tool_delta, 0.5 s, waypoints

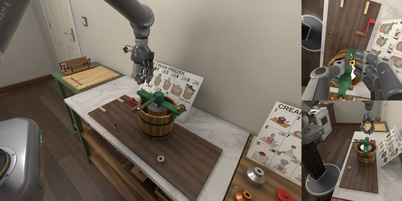R -35 342 695, 0 100 0, 51 0 86, 14, tips 0 -18 175, 30 17 177, 0 19 178, -30 17 177. Base. Camera 627, 2 56 83, 100 -4 0

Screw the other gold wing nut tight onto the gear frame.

R500500515500500500486t500502499i500500500m500498499r500500500 B500500500
